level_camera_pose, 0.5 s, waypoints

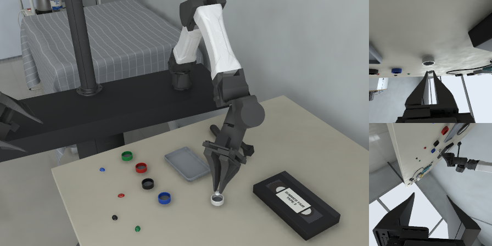R -395 561 826, 86 18 -47, 46 -67 58, 75. L 60 683 754, -39 66 -64, 85 -2 -53, 12. Camera 727, -2 55 84, 100 4 0
R401640457586518453546433558075 L515671438461566436585498447012

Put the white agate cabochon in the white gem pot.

L515676439460567437585500447011
